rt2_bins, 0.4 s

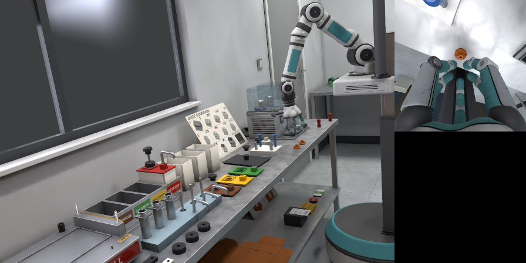R 378 233 100, -9 -5 -99, -46 -89 8, 32, tips 0 -24 147, 22 -7 146, 14 19 146, -14 19 147, -23 -7 147. Base. Camera -328 2183 616, 56 -80 -21, -83 -54 -14

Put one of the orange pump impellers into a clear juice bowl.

0 125 126 96 128 128 128 203 128 128 128 128 128 128 128 128 128 128 128 128 128 128 128 128 128 128
